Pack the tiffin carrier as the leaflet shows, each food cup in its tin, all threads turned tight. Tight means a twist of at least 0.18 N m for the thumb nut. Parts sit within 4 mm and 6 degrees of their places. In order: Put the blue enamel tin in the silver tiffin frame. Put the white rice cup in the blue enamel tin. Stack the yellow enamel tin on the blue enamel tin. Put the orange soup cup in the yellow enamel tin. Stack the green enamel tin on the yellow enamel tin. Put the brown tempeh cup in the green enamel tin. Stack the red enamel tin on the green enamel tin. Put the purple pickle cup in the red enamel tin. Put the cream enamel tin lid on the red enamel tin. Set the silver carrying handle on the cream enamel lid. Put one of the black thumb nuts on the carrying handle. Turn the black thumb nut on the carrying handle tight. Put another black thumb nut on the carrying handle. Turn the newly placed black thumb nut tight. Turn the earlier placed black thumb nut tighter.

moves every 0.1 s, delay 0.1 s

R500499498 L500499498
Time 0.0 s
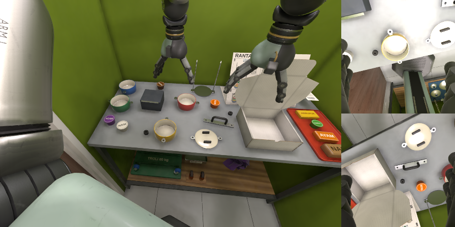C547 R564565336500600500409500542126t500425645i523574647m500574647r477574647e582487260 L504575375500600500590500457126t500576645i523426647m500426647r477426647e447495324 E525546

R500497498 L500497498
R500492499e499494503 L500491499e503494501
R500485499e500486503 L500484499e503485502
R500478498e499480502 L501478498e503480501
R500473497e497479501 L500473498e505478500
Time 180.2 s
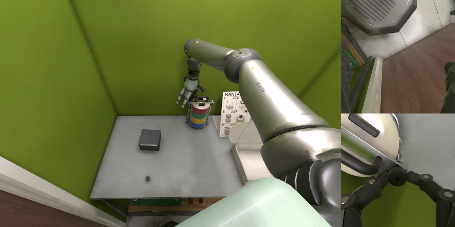C546 R531637413500600500422500437023t500478645i523591639m500519646r477590639e554547344 L445696234509597480447487416126t500576645i523426647m500426647r477426647e461622159 E476546

R500499498500473500500t500499500m500501500r500501499
R499499498500458500500t500498500m500502500
R499499498500452500500
R499498499500451500500
R500499498500450500500i500504497m500501500r500505497e498497500
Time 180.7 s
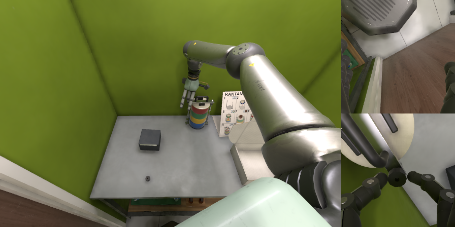C546 R531637413500600500475500403027t500476645i523591639m500521646r477591638e553543344 L445696234509597480447487416126t500576645i523426647m500426647r477426647e461622160 E476546

R500498498500450500500i500506495m500501500r500508494
R500499498500451500500i500509493m500501500r500508493e499503501
R500499498501453500500t500502500i500509492m500499500r500507494
R501500498500461500500t500505500m500496500e498502500
R500498499500473500500t500503499i500502498m500495499r500505495
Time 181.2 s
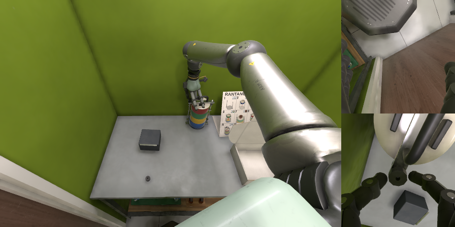C546 R531637413500600500561500420028t500476645i523600631m500521646r477598633e554542344 L445696234509597480447488416126t500576645i523426647m500426647r477426647e461622160 E476546

R499499498500491500500t500501500i500503497m500499500r500503497e498505501
R499499498500509500500
R500499498500528500500t500504499i500503497m500495498r500500501
R500498499500542500500t500508498i500500499m500489497r500495504
R500499498500548500500t500510497i500497503m500485495r500494505
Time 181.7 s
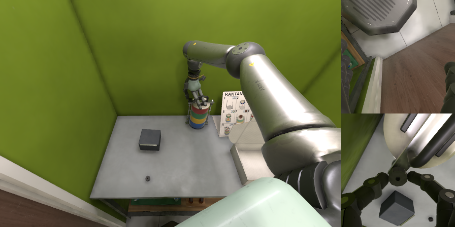C546 R531636413500600500550500414023t500479645i523598633m500519646r477603629e553545344 L445696234509597480447487416126t500576645i523426647m500426647r477426647e461622160 E476546

R500499498500549500500i500495504r500491507
R500499498500549500500t500509497i500495504r500494504e496506500
R500499498500549499500i500495503r500497502e496500501
R500499498500549499500i500496503
R500498498500547500500t500507498i500498501m500490497r500502499e498502501
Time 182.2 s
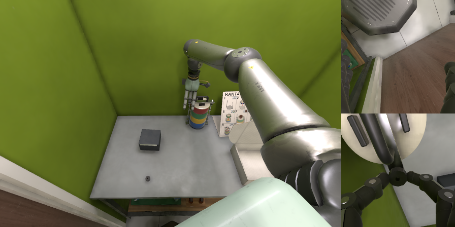C546 R531636413500600500462500408021t500480645i523590639m500518646r477587641e552547344 L445695234509597480447487416126t500576645i523426647m500426647r477426647e461622159 E476546

R500499497500538500500t500502499i500503498m500497499r500502499 Le499498502
R500499497500528500500t500499500i500505497m500501500
R500499497500515500500
Rm500501500
Rt500499500m500501500
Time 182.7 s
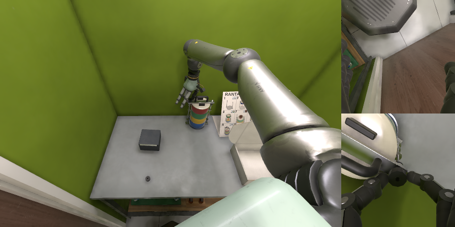C546 R531637413500600499420500440024t500478645i523592638m500519646r477589640e552548344 L445696234509597480447487416126t500576645i523426647m500426647r477426647e461622159 E476546

Rt500498500m500502500
R500499498501499500500
R500499498501494500500
R501498498500487500500i500501499r500502499
R501498498500473500500i500505496m500501500r500507495e499493499
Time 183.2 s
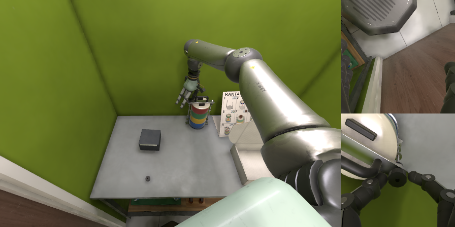C546 R531637413500600500424500435028t500476645i523593637m500521646r477589640e553547344 L445696234509597480447487416126t500576645i523426647m500426647r477426647e461622160 E476546

R500498499500458500500i500507494
R500499498500452500500i500508494m500501500r500506495
R499499498500451500500i500506495r500505496
R500499498500451500500
R500498498500451500500r500506495e497500500
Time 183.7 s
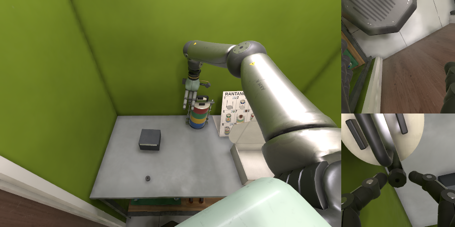C546 R531636413500600500494500400029t500476645i523601630m500522646r477595636e554542344 L445696234509597480447487416126t500576645i523426647m500426647r477426647e461622160 E476546

R500499498500451500500i500501499r500504497e498505501
R500499498500453500500t500502500m500499500r500506494
R500499498500461500500t500505500m500496500e498500500
R499498499501473500500r500504496e498504500
R500499498500491500500t500501500m500499500
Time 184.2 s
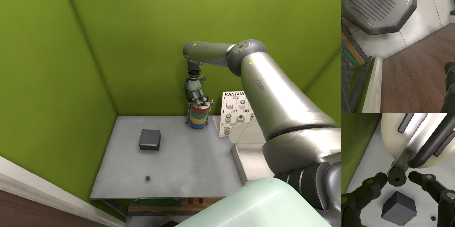C546 R531636413500600500569500427025t500478645i523602629m500521646r477601630e554543344 L445696234509597480447488416126t500576645i523426647m500426647r477426647e461622160 E476546

R500499498500509500500t500503499i500499501m500496499r500500501
R500499498500528500500t500507498i500495505m500491497r500497503
R500499498500541500500t500506498i500494505r500494505
R500499498500548500500t500506498i500494505r500494505
R500499498500549500500t500507498i500492506m500491497r500494505
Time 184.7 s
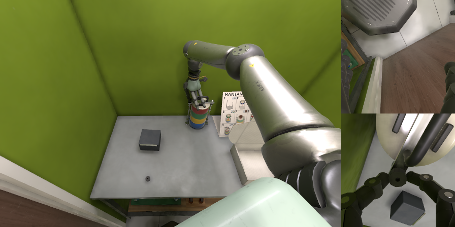C546 R531637413500600500534500406021t500480645i523597634m500518646r477599632e553547344 L445696234509597480447488416126t500576645i523426647m500426647r477426647e461622160 E476546

R500499498500549500500t500507497i500495504m500490496r500494505e497505501
R500499498500549500500t500508497m500489496r500493505
R500498498500549500500t500509497i500499501m500487496r500493505e499498501
R500499498500548500500t500507498m500490497r500497502
R500498497500538499500t500502499m500497499r500502499
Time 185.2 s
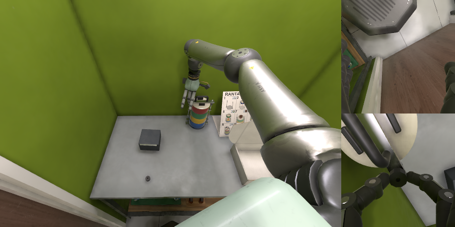C546 R531637413500600500446500416020t500480644i523590640m500518646r477590639e553547344 L445696234509597480447487416126t500576645i523426647m500426647r477426647e461622159 E476546

R500499497500526500500t500499500i500501500m500500499r500504497e499501500
R500499498500509500500m500501500
R500498498500492500500t500499500m500501500
R500498498501473500500t500499500m500501500r500503498
R500499498501458500500t500498500i500500501m500502500
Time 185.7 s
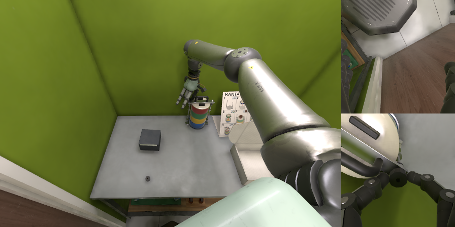C546 R531637413500600499430500428024t500478645i523589640m500520646r477590639e554546344 L445696234509597480447488416126t500576645i523426647m500426647r477426647e461622160 E476546

R500499498500452500500t500498500i500499501r500504497
R499499498500452500500i500500501
R499498498500452500500i500501500
R500499498500451500500t500499500i500506495r500505496e498498500
R500498499500451500500i500509493m500501500r500506495
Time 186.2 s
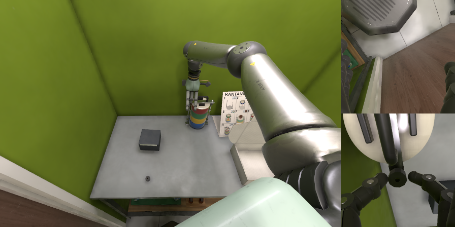C546 R531637413500600500513500401027t500476645i523589640m500521646r477594636e554543344 L445696234509597480447487416126t500576645i523426647m500426647r477426647e461622160 E476546

R500499498500453500500t500501500i500513490m500500501r500508493e497501500
R499499498501462500500t500505500m500497501
R500500498500473500500e499503501
R500498498500491500500t500501500m500498499
R500499498500508500500t500503499i500499501m500494498r500498502
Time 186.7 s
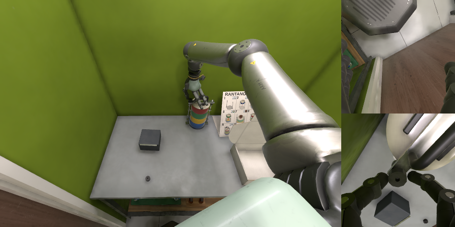C546 R531637413500600500572500431024t500478645i523602630m500520647r477602629e554543344 L445696234509597480447487416126t500576645i523426647m500426647r477426647e461622160 E476546

R500499498500527500500t500507497i500495504m500489495r500494505
R500499498500542500500t500509497i500494505m500488496
R500499498500548500500t500510497i500494505m500487496r500494505
R500498498500549500500i500494505r500494505
R500498498500549499500i500494505r500493505
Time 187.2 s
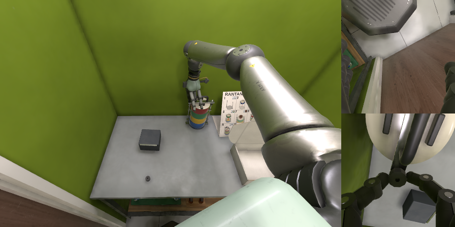C546 R531637413500600500517500401020t500480644i523597634m500517646r477596635e554547344 L445696234509597480447487416126t500576645i523426647m500426647r477426647e461622160 E476546

R500499498500549499500i500493505r500493505e495502501
R500499498500549500500r500493504
R500498498501547500500t500506498i500498501m500491497e499499499
R500499498500539500500t500502499i500502499m500497499r500501499
R500498498500526500500t500499500i500504498m500501500r500505497
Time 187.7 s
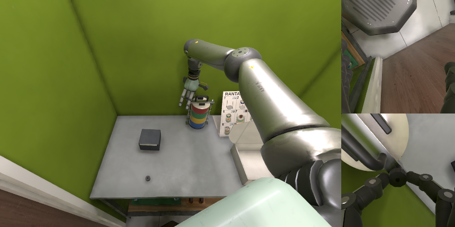C546 R531637413500600500434500425020t500480645i523589640m500518646r477586641e553547344 L445696234509597480447487416126t500576645i523426647m500426647r477426647e461622159 E476546

R500499498500509500500e499497501
R500499498500492500500t500499500m500501500
R500498497500473500500t500499500
R500499498500458500500t500497500m500502500
R500499498500452500500
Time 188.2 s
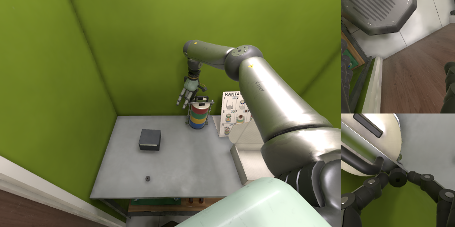C546 R531637413500600499443500418025t500478645i523592638m500520646r477592638e553545344 L445696234509597480447488416126t500576645i523426647m500426647r477426647e461622160 E476546

R499498499501451500500m500501500
R499499498501451500500i500505496m500501500r500505497e500496499
R500499498500451500500m500501500r500508494e498501500
R500499498500451500500i500504497r500508493e497504500
R500499498500453500500t500501500i500510491m500499500r500507494
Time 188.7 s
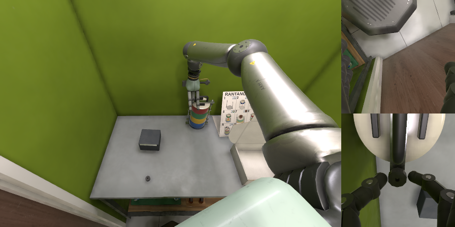C546 R531637413500600500531500405028t500476645i523593637m500522646r477597634e554543344 L445696234509597480447488416126t500576645i523426647m500426647r477426647e461622160 E476546

R500499498500461500500t500504500m500496500e498501500
R500498498500473500500i500508493
R500499498500491500500t500504500
R500499498500509500500t500502499i500504496m500496499r500499500
R500499498500528500500t500506498i500501499m500491497r500495504
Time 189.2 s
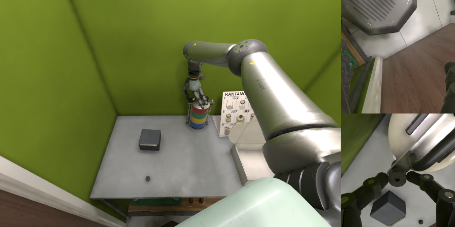C546 R531637413500600500570500429023t500478645i523599632m500519647r477602629e554543344 L445696234509597480447488416126t500576645i523426647m500426647r477426647e461622160 E476546

R500499498500541500500t500509497i500497503m500486495r500494505
R500499499500548500500i500495504m500487495r500494505
R500499499500549500500t500510497i500494504m500487495r500494505
R500498498501549500500i500495504r500493505
R500498498500548500500i500495504m500486495r500493504e497503500
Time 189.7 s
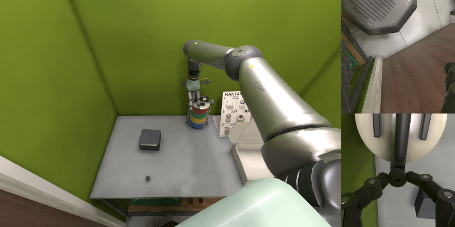C546 R531637413500600500498500400020t500480644i523592638m500518646r477594636e554547344 L445696234509597480447488416126t500576645i523426647m500426647r477426647e461622160 E476546

R500499498500549500500i500494504r500493504
R500498498500548500500t500507498i500497502m500490497r500496502e497501500
R501498498500538500500t500502499i500502499m500496499r500502499
R500498498500527500500t500499500i500504497m500501500r500504498e498498501
R500499498500515500500i500505497r500504498
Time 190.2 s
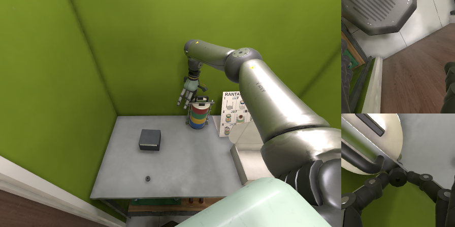C546 R531637413500600500426500432022t500479645i523588641m500519647r477589639e553547344 L445696234509597480447487416126t500576645i523426647m500426647r477426647e461622159 E476546

Rt500499500i500503498
Rt500499500m500500499
Rt500497500m500501500
hold
Rt500499500m500501500
R500498498500497499500
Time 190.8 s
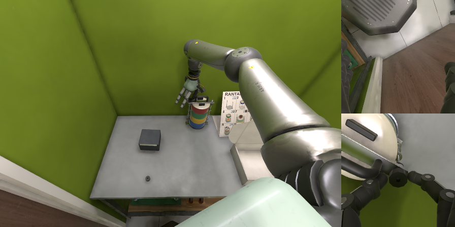C546 R531637413500600500421500439027t500476645i523591638m500521646r477592638e553547344 L445696234509597480447487416126t500576645i523426647m500426647r477426647e461622160 E476546

R500498498500492499500
R499498498500480500500i500504497m500501500r500504497
R500499498500464500500i500507494r500507495
R500499497500454500500i500508494m500501500r500509493
R500499498500451500500t500499500i500507494m500501500
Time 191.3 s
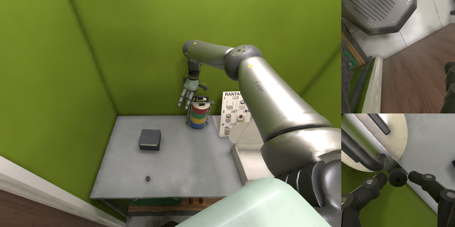C546 R531637413501600499459500409028t500476645i523595636m500522646r477598633e553545344 L445696234509597480447487416126t500576645i523426647m500426647r477426647e461622160 E476546

R500498498500451500500i500507494r500504496
R500499498500450500500i500507494r500503498e499498500
R500499498500450500500i500504496
R500500498500450500500i500504496e499501500
R499498499500456500500t500503500i500502498m500497500
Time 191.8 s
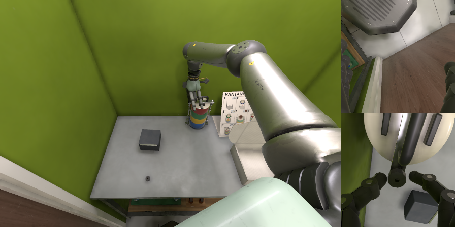C546 R531637413501600500549499413030t500475645i523601630m500523646r477602629e554542344 L445696234509597480447487416126t500576645i523426647m500426647r477426647e461622160 E476546

R500499498500466500500t500504500m500496500e498503500
R500498498500482500500t500504500m500496500
R501499498500500500500t500501500m500499500
R500499498500519500500t500504499i500498502m500495498r500498502
R500499498500536500500t500507497i500494505m500490496r500494505
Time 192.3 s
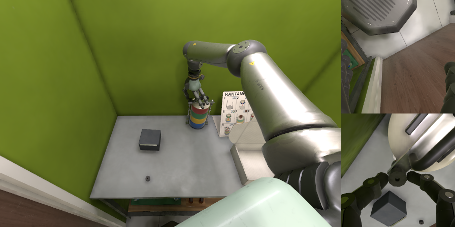C546 R531637413501600500565499424023t500478645i523603629m500519646r477602629e554543344 L445696234509597480447488416126t500576645i523426647m500426647r477426647e461622160 E476546

R500499498500547500500t500509497m500487495
R500499498500551500500i500494505r500494505
R500498498501551500500t500508497i500494505m500488496r500494505
R500498498501550500500t500508498i500494505r500494505e498504499
R500498498500551500500i500493505r500493505e495501500 Le500501502
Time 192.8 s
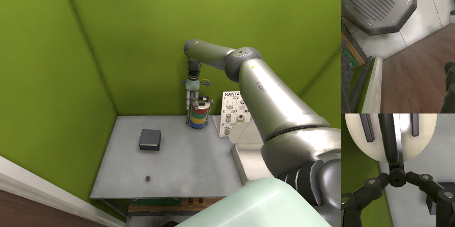C546 R531638413500600500479500402020t500479644i523594636m500517645r477594637e554548344 L445697234509597480447487416126t500576645i523426647m500426647r477426647e461622160 E476546

R500499498500551500500i500494504e496501500
R500498498500544500500t500504499i500499501m500494498r500499500e498501501
R500498498500533500500t500499500i500504497m500499500r500504497
R500499498500518499500m500501500
R500499498500501500500t500499500
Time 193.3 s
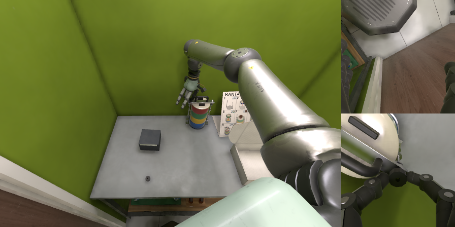C546 R531637413501600499421500438023t500479645i523592638m500519646r477592638e552548344 L445696234509597480447487416126t500576645i523426647m500426647r477426647e461622160 E476546

R500499498500482500500t500499500m500500499r500501500
R500499498500464500500t500498500m500501500e500491500
R500499498500453500500t500499500
R500498498500450500500
R500498498500450500500r500501499
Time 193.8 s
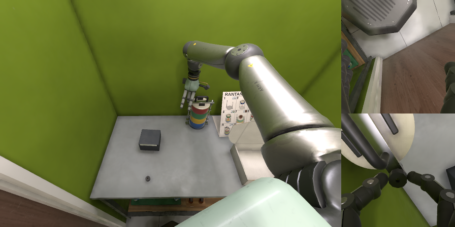C546 R531637413501600499475500403025t500477645i523594636m500520646r477592638e553544344 L445696234509597480447487416126t500576645i523426647m500426647r477426647e461622160 E476546

R500499498500450500500t500499500i500504497m500501500r500505496e500497500
R499499499500449501500i500506495m500502500r500505496e498502500
R500499498500449500500e498504500
R500499498500456500500t500503500i500506495m500498501r500511491
R500499498500466500500t500502500m500498500e497503500
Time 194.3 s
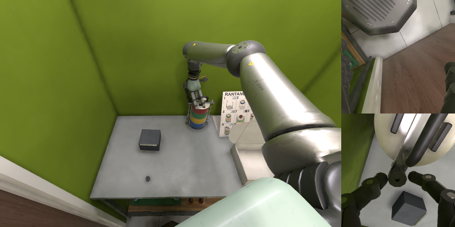C546 R531637413501600499562499421027t500476645i523600632m500521646r477594636e554543344 L445696234509597480447487416126t500576645i523426647m500426647r477426647e461622160 E476546

R499498498500481500500t500505499i500500501m500493498r500507494
R500499498500499500500t500507498i500494505m500489496r500499501
R500499498500519500500t500508497m500488496r500493506
R500499498501537500500t500510497i500492506m500488496r500494505
R500499498501547500500i500495504r500493505
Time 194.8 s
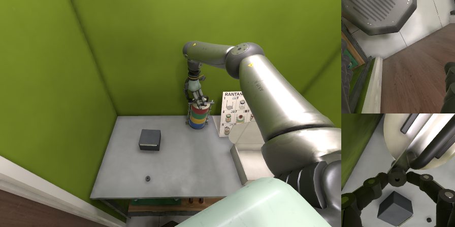C546 R531637413501600500552499415021t500479644i523593637m500518645r477596635e554545344 L445696234509597480447488416126t500576645i523426647m500426647r477426647e461622160 E476546

R500498498500550500500i500497502r500494504
R500498498500550500500i500499501m500488496r500495503
R500498498500551500500r500493504e496504500
R500498498500551500500r500493504e497499501
R500498498500551499500r500493504
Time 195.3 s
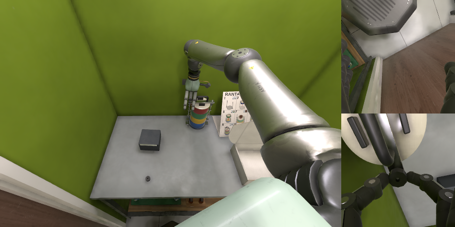C546 R531637413500600499461499408021t500479644i523589640m500518646r477586641e553547344 L445696234509597480447487416126t500576645i523426647m500426647r477426647e461622159 E476546

R500498498501545499500t500504499m500494498r500499501e497501500
R500499498501534500500t500499500m500499500r500504498
R501498497500518500500m500501500r500505497
R501499497500501500500t500499500
R499499498500481500500t500499500
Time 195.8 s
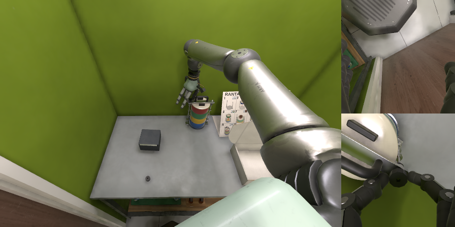C546 R531637413501600500422500437024t500478645i523589640m500520646r477588640e553548345 L445696234509597480447488416126t500576645i523426647m500426647r477426647e461622160 E476546

R499499498500463500500t500498500m500501500e499491499
R500499498500453500500
R500498498500450500500i500501499m500501500r500502499
R500498499500450500500i500507495m500502500r500508495
R499499498500450500500t500499500i500510492r500510493e498500500
